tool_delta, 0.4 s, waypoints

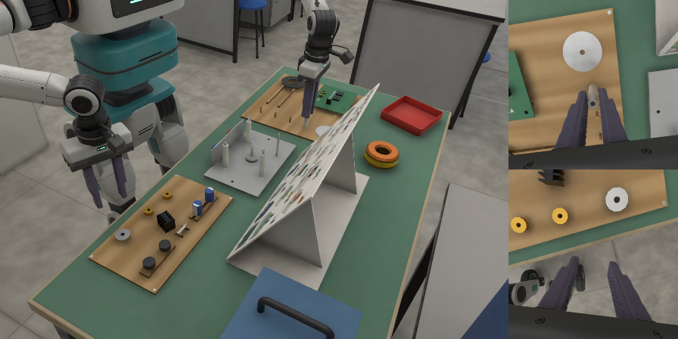R -289 650 647, 0 100 0, -79 0 -61, 45. L 189 629 1003, 0 100 0, -47 0 -88, 17. Base. Camera 686, 3 65 76, 100 -5 0

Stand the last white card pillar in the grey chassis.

R500500500 L500500492500501501483 B500500500
